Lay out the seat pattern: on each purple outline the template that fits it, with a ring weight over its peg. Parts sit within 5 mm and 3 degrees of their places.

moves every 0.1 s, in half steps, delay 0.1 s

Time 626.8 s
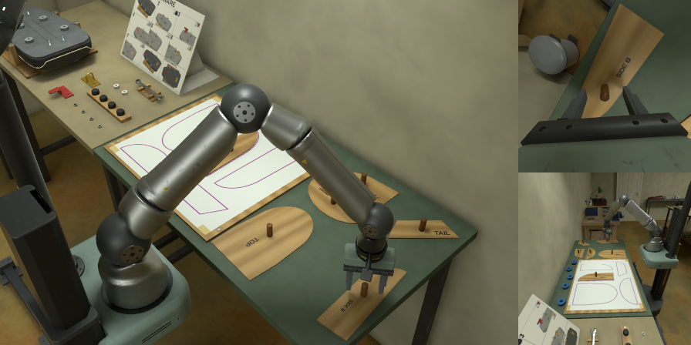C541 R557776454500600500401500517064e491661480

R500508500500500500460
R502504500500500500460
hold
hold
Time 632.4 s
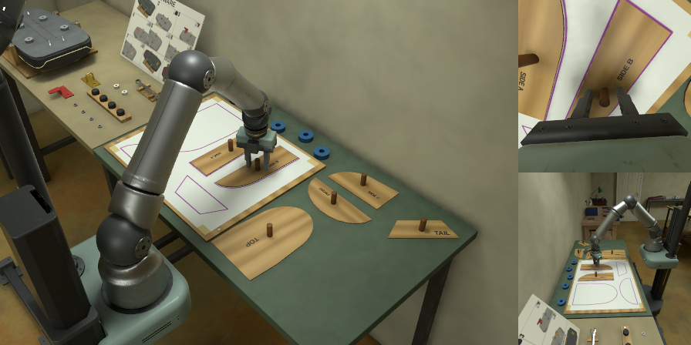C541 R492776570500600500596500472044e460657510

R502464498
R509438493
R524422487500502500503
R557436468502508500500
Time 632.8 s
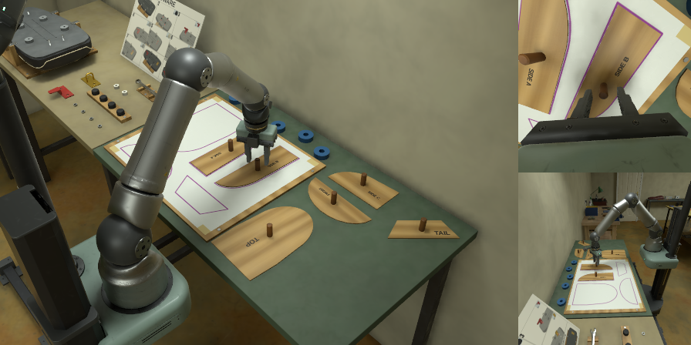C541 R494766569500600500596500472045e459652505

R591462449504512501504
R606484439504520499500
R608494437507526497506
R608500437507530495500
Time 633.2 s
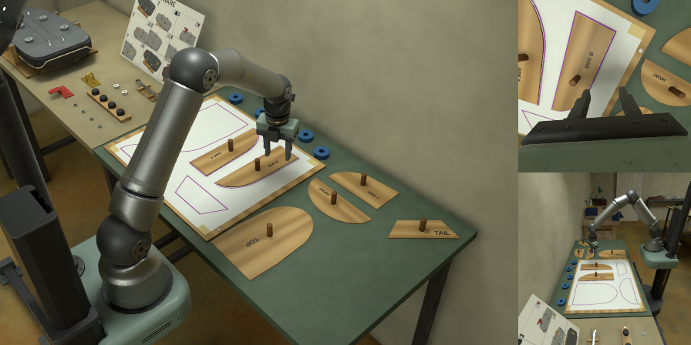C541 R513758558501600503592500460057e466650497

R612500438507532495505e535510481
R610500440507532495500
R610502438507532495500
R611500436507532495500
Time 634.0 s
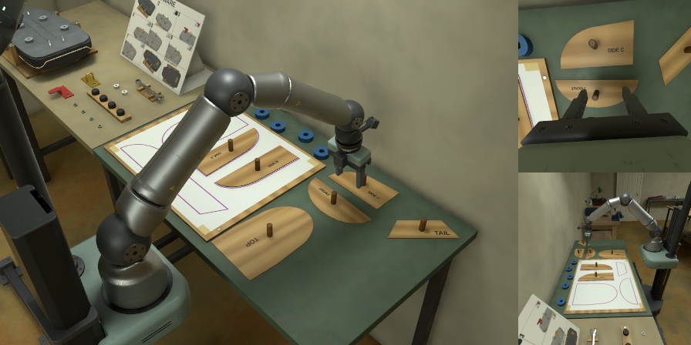C541 R563758531512599510563500422062e485659488

R610500438505532493500
R610500438503530492500
R611504436503526492500
R602514442503520492500
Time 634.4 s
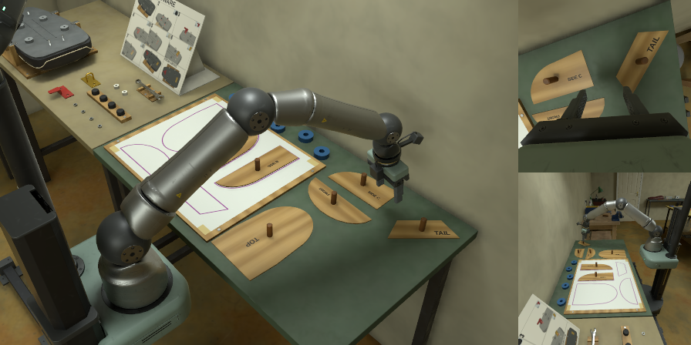C541 R587758517519598509543500410065e497671484

R586524450501514494500
R558532466
R531536480
R513524494
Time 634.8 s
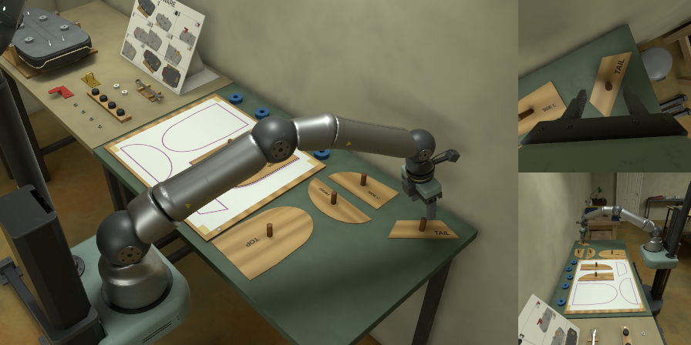C541 R603764508522597508536500407065e506684481

hold
hold
hold
R500530500
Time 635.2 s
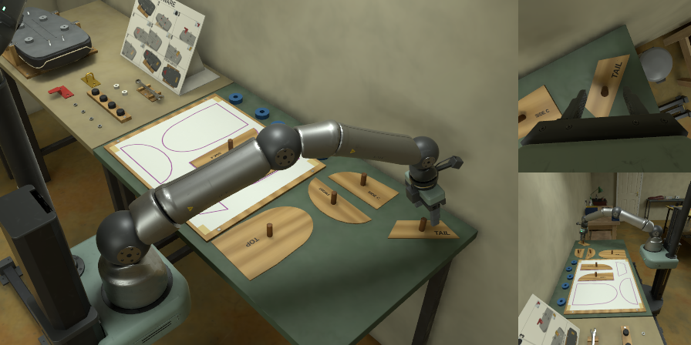C541 R604766507523597508536500407065e506685481

R500558500
R500560500
R500538500502502500460
R500518500502502500460
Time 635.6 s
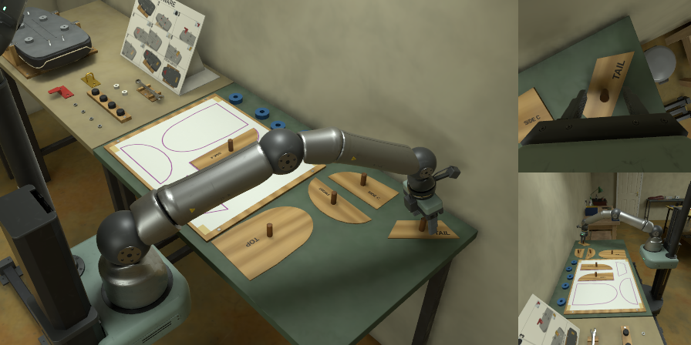C541 R604776507523597508536500407063e508690481

R500508500500500500460
R500502500500500500475
R500502500500500500500
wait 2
R500484500
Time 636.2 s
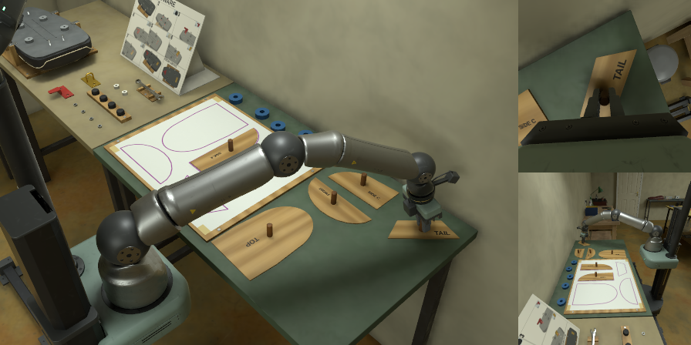C541 R604778507523597509535500406015e508691481

R498464500
R494434501
R481418505500498500500
R446422512500494500500
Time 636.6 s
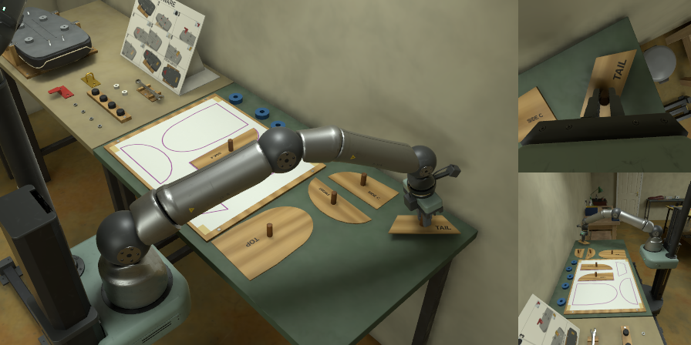C541 R603768507523597509535500406015e505682480

R412440521500490500500
R389464528498478500500
R380488531498464502500
R376500532500450502500
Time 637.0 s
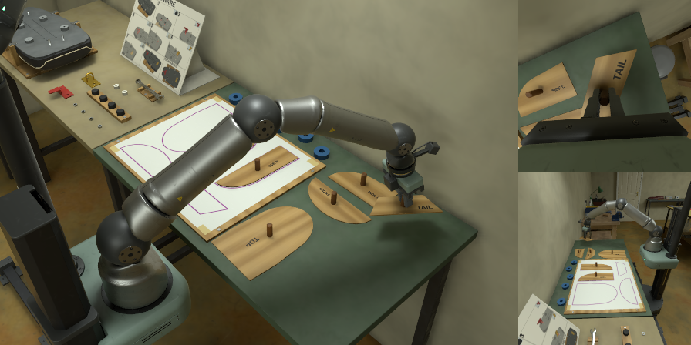C541 R583757512522597511547500412015e490660480

R376502532500440502500
R376500530500434502500
R374500530500432502500
R374500530500432502500
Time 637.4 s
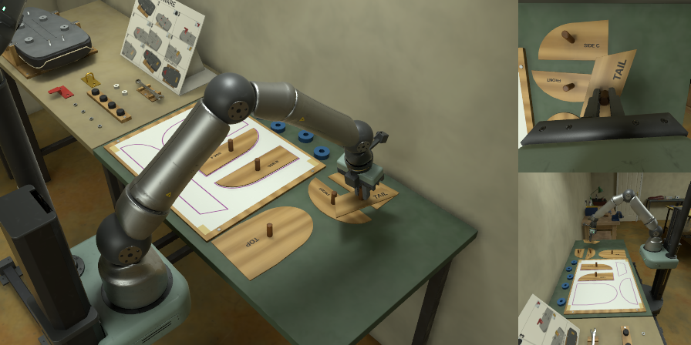C541 R556757519515597520581500442015e479647473

R374500532500434502500
R376502530500434502500
R377500528500434500500
R374500530500432500500
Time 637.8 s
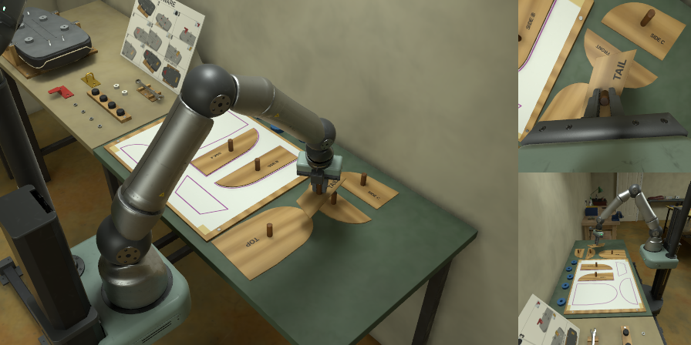C541 R528757525503597524599499489015e471640468

R374500530500432502500
R375500528500434502500
R375500528500434502500
R375500528500434502500e470488510
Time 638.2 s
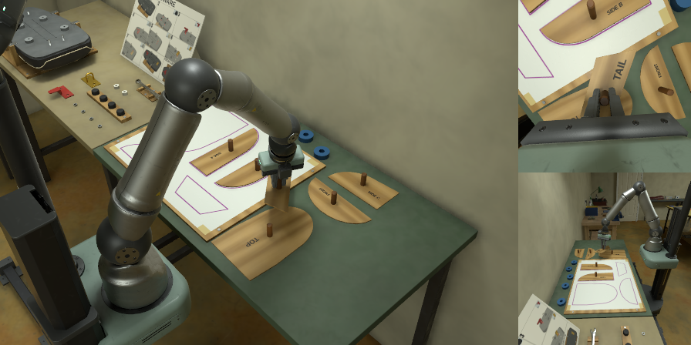C541 R500757531491597522592499539015e464637467

R377500526500434500500
R377500526500438500500
R379500526500444502500
R379504526500456502500
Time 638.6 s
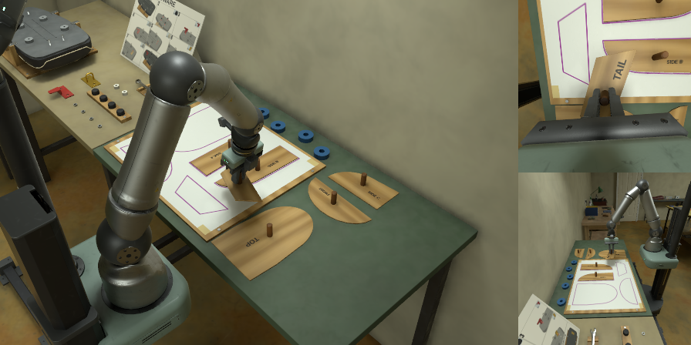C541 R473757537482597515563499578015e458635471

R383514525500468500500
R408538521500482500500
R437560515
R469562507502498502500
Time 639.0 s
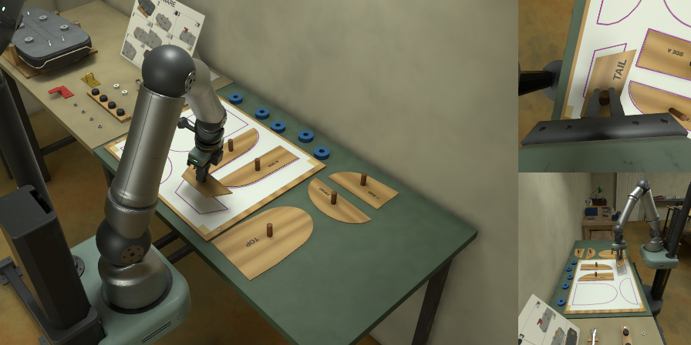C541 R450763542479597511545500589015e458637479

R491548503
R502526500
hold
hold
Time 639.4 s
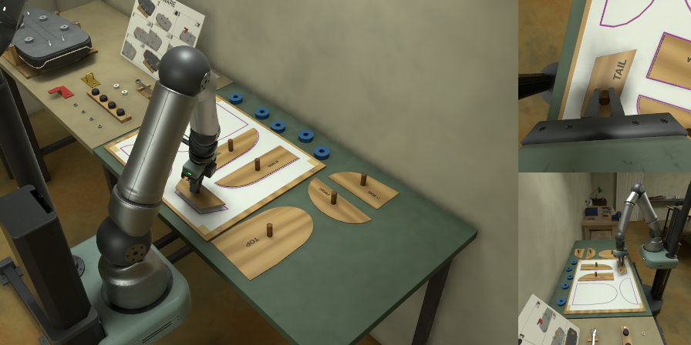C541 R448772542478597511545500589015e461640484

hold
R500512502
R500522502
R500520502
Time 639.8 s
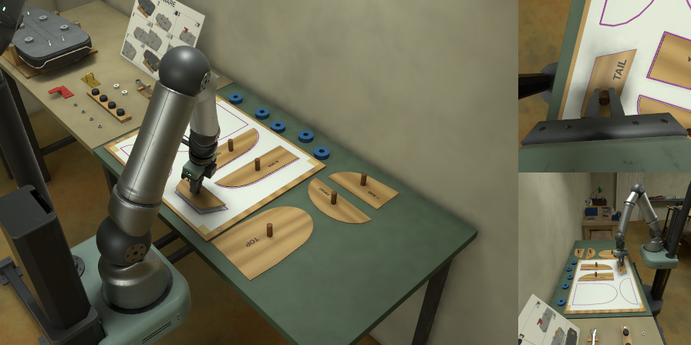C541 R448773542478597511545500589015e462642486

R500512500
hold
hold
hold
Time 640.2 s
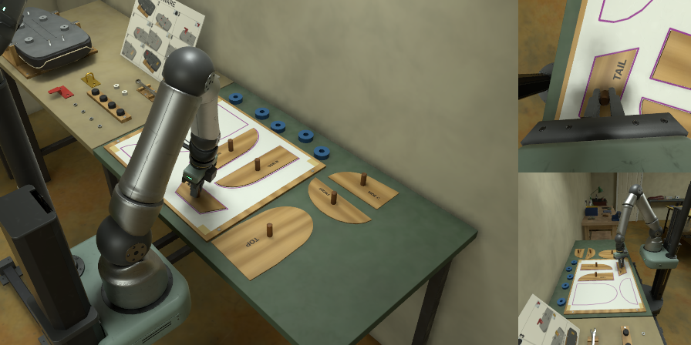C541 R448775543478597511545500589015e463643487

R500500500500500500529
hold
hold
hold
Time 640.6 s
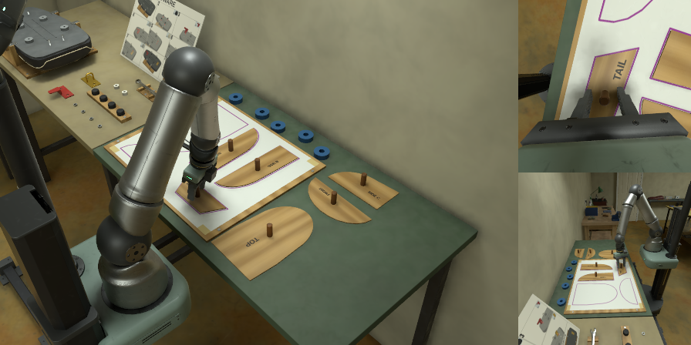C541 R448775543478597511545500589044e463643487

R500492500
R500474500
R506452499
R514428498
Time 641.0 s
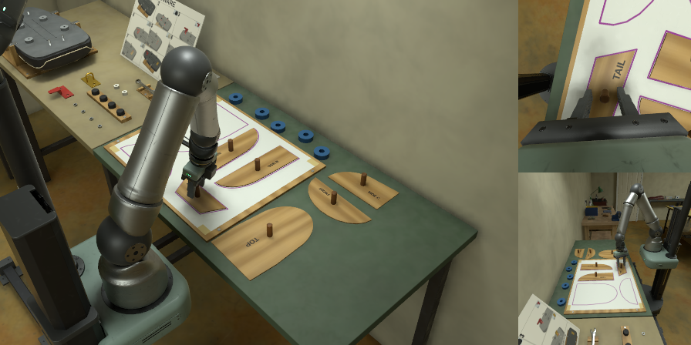C541 R448770543478597511545500589044e461640483

R543428496498502498504
R584450492497502495500
R617474491497500495507
R627492489497502493500
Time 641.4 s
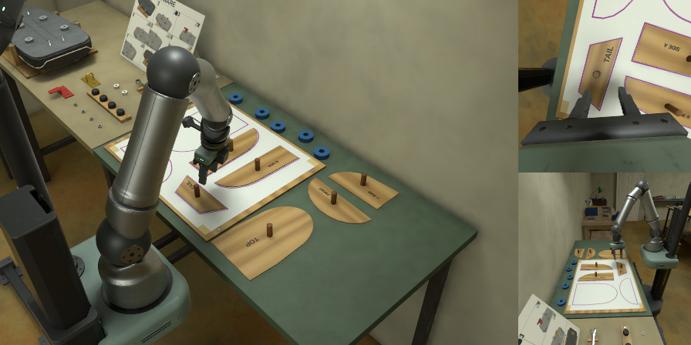C541 R465758541481598510545500589055e460636474

R627500489495502491506
R627502489494502489500
R627502489494502489503
R625500488496502489500
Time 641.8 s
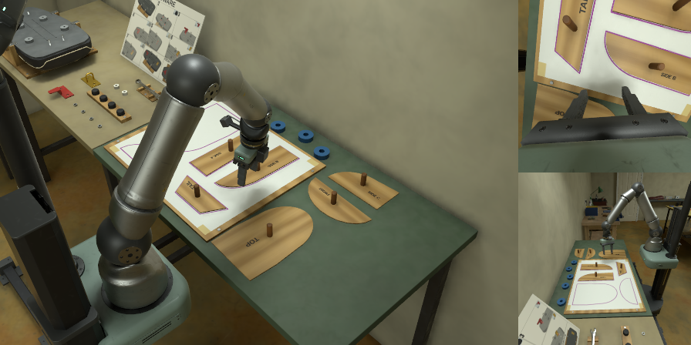C541 R493758539488599506547500588064e469641474

R625500488496502489500
R625500488496502489500
R627502489495502491500
R627502489495502491500
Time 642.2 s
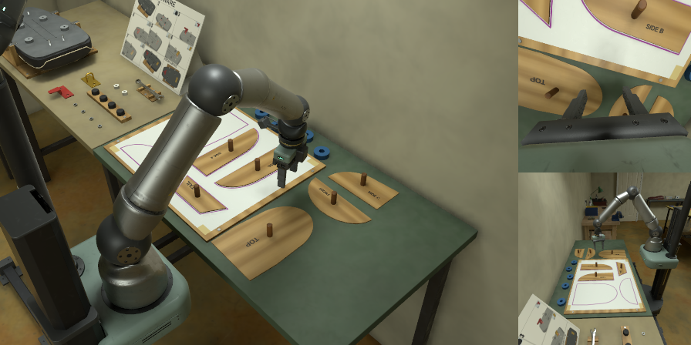C541 R521758536495600503548500588064e479648475

R619510489495502491500
R606520492497502491500
R584532494
R549538497
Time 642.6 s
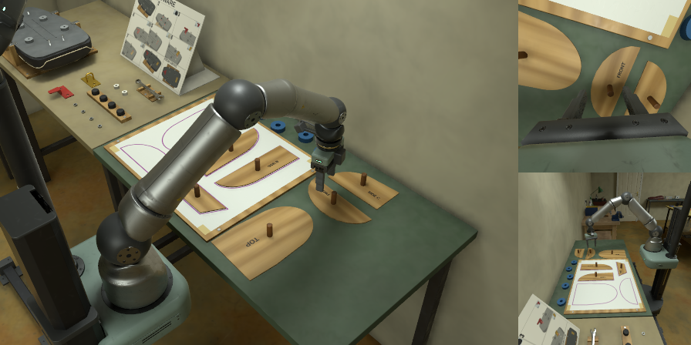C541 R544762535499600500549500587064e489659478

R522532499
hold
hold
R498500500
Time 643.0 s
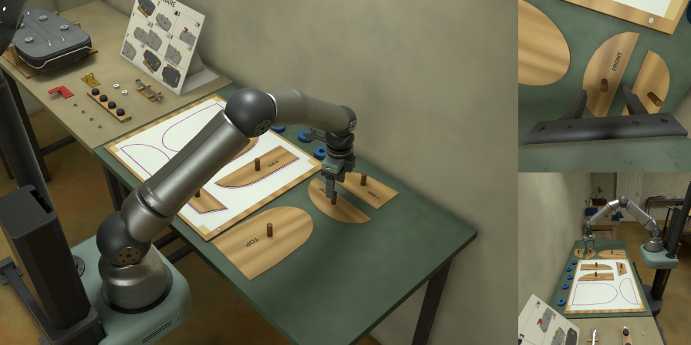C541 R547766534500600501549500587064e492662479

hold
R500516500
R500544502
R500556502
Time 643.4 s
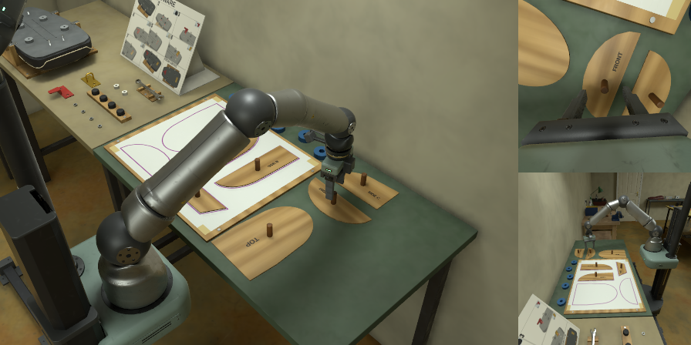C541 R547771534500600501549499587064e493664480

R498546500
R498528500498500500460
R500514500498500500460
R500504502500500500460
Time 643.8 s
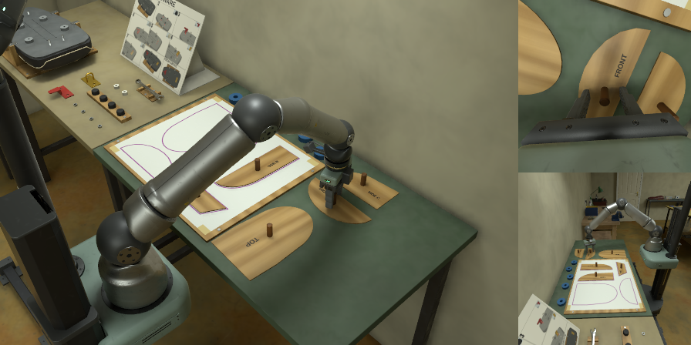C541 R546778535500600500549500587024e495667481

R500500500502500500476
hold
R500500500500500500500
hold
hold
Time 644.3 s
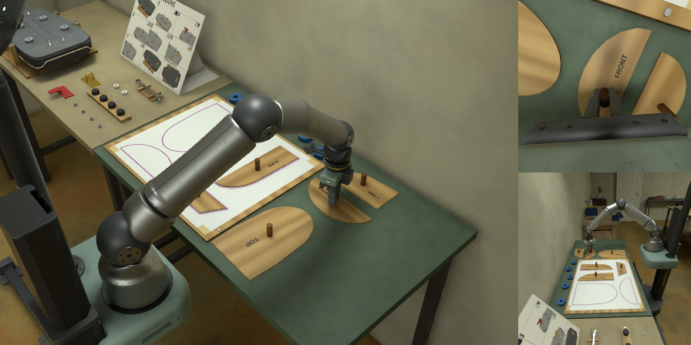C541 R546778535500600500549500587015e495667481

hold
R500482500
R500462500
R494436501
R481420507
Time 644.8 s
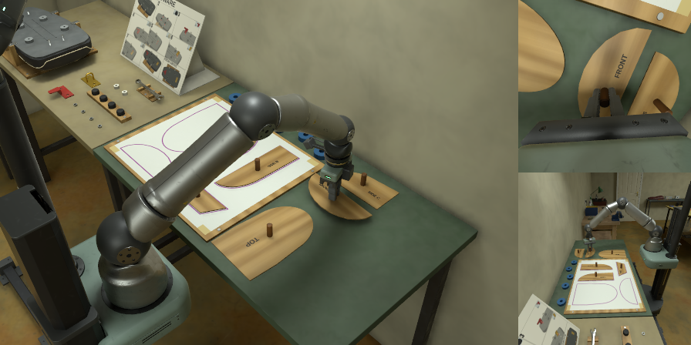C541 R546770535500600500549500587015e493663480

R446422520500506500500
R414440534500516500500
R393468539498536500500
R387488542500556502500
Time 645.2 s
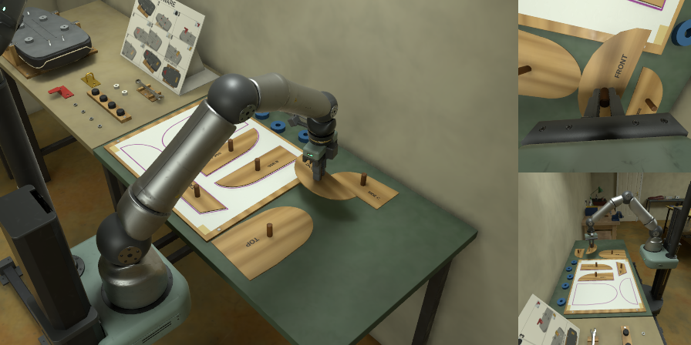C541 R529757541501600500561500579015e480651481

R388498544500570502500
R393500541500580500500
R393500541500586500500
R393500539500586502500
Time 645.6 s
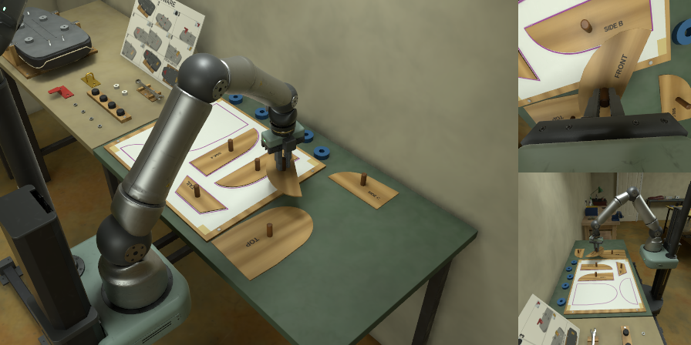C541 R505757550501600500595499532015e466645488

R395500539500586502500
R395500539500586500500
R393500541500586500500
R395500541500586500500
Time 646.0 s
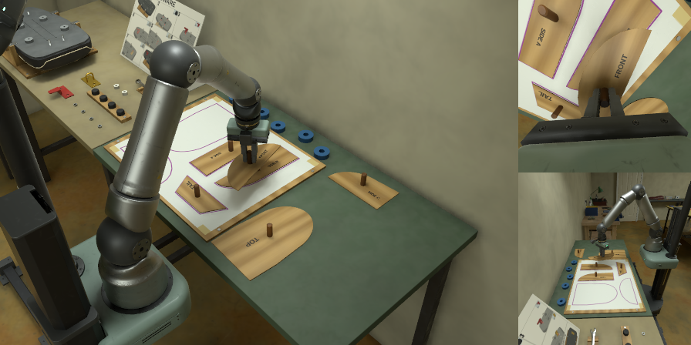C541 R481757558501600500595500468015e452642494

R395500539500588502500
R395500539500586502500
R393500541500586500500
R393500541500586500500
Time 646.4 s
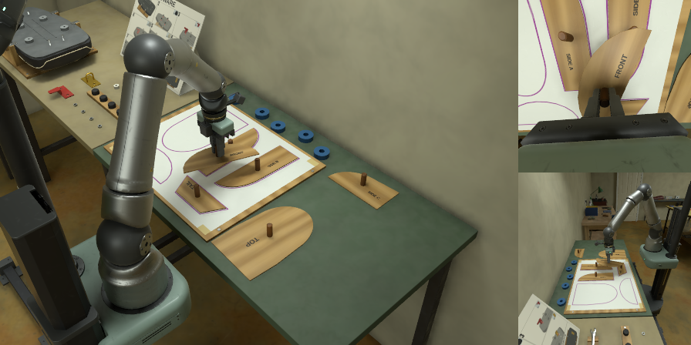C541 R458757567500600500555500417015e438641500

R395500539502586500500
R395500539502586500500
R391500540500584500500
R389500542500580500500
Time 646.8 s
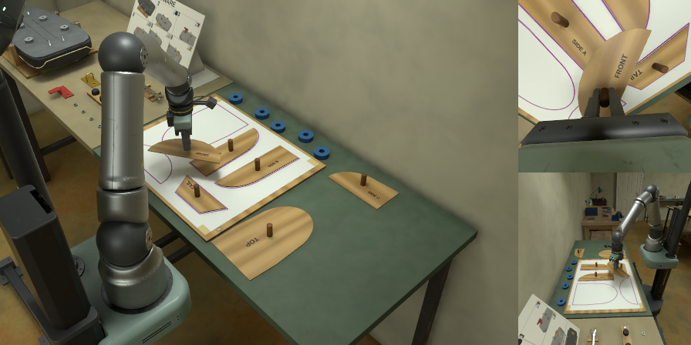C541 R434757576500600500494500400015e423643505

R386504544500566500500
R389512542502548500500
R412538533502528500500
R440562521500512502500
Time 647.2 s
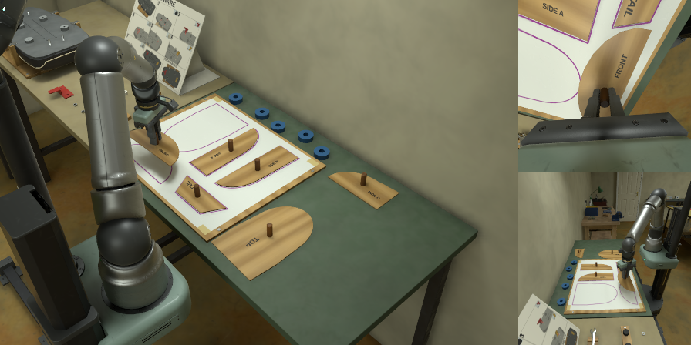C541 R411761584501600500457501410015e410649511

R472562512
R493548505
R500526500502500500500
hold
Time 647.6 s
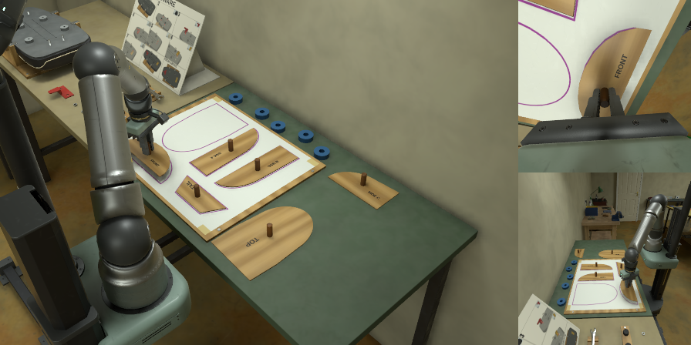C541 R407772586500600500456500410015e408654517

hold
hold
R502512500
R502524500
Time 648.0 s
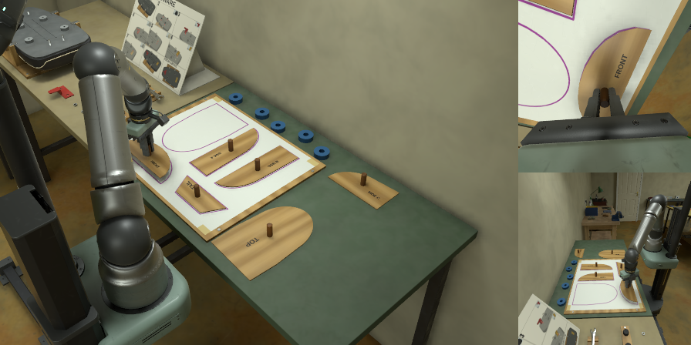C541 R408773586500600500456500410015e408655517

R502522500
R500512500
hold
hold
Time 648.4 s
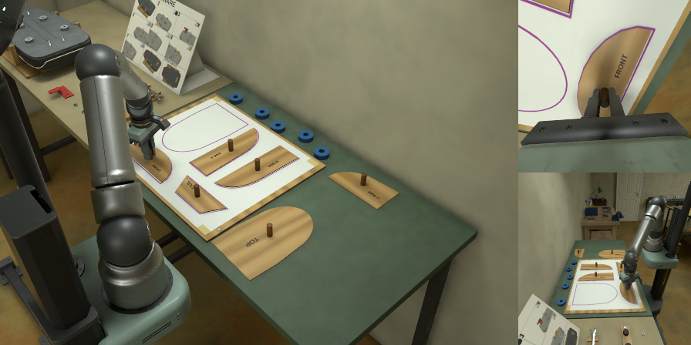C541 R408776586500600500456500410015e408656518

hold
R500500500500500500529
hold
hold
hold
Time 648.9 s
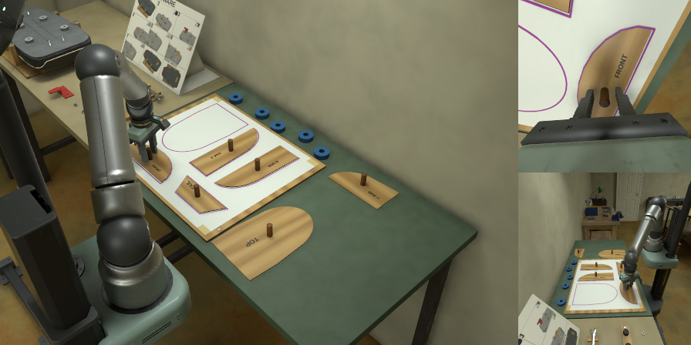C541 R408776586500600500456500410044e408656518

R500498500
R500484500
R502464500
R507438495
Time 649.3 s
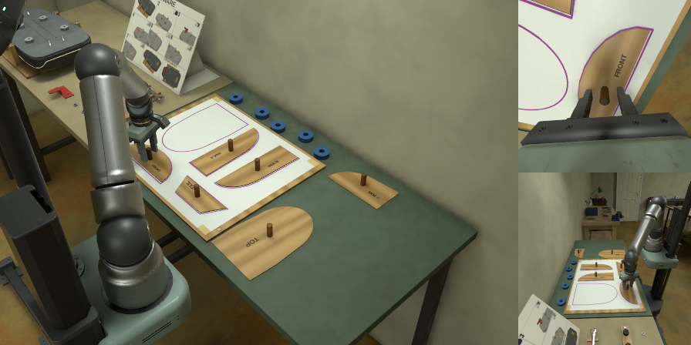C541 R408772586500600500456500410044e408655517

R516424484500502500503
R547436458500504500500
R577460433498506500506
R589482420498508500500
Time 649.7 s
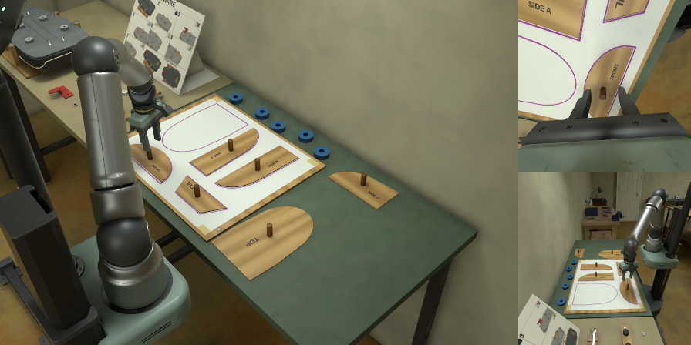C541 R418759577500600500453500412051e413644506

R591494419500512500505
R593500419500514500500
R593500417500514500506
R591500419498514500500
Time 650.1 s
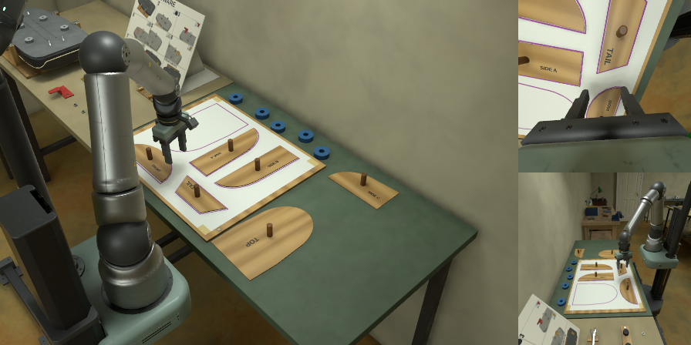C541 R438758559500600501445501416062e422637495

R591500419498514500500
R591500419500512500500
R593500419500512498500
R593500417498514500500
